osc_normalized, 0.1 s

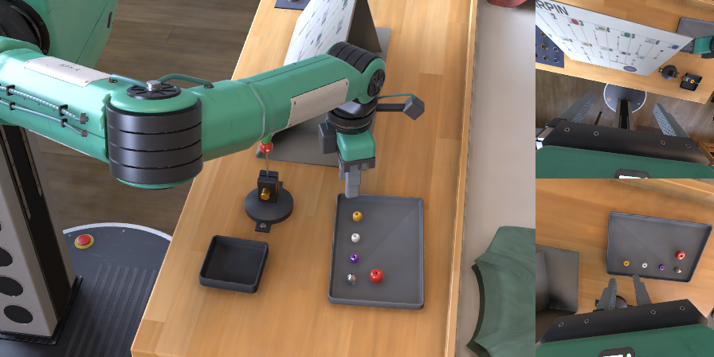R 585 -174 936, 1 0 -100, 33 -94 0, 30. L 420 81 1219, 0 0 -100, 0 -100 0, 110. Camera 652 -1160 1901, -14 70 -70, 99 16 -3

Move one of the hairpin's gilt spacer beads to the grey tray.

[-0.069, 0.008, 0.127, 0.000, 0.000, 0.000, 0.45, -0.002, 0.000, 0.001, 0.000, 0.000, 0.000, -1.00]
